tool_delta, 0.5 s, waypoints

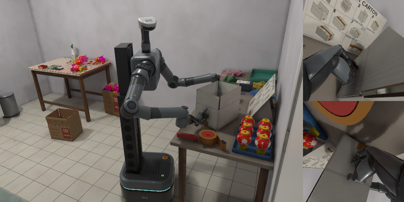R 332 700 1351, 74 -43 51, 24 88 40, 20, tips 17 19 124, 26 69 121, 6 41 109, -15 73 118. L 541 719 1584, -32 44 -84, -94 -23 24, 0, tips 23 -42 81, 23 -45 123, 6 -44 75, -13 -41 67. Base. Camera 820, -2 40 91, 100 5 0

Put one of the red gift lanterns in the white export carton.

R503481466502500500504t500500500i501507504m500501500r499507503 L485480473498500501500t500498499i501499501m500500500r500500501 B500500500
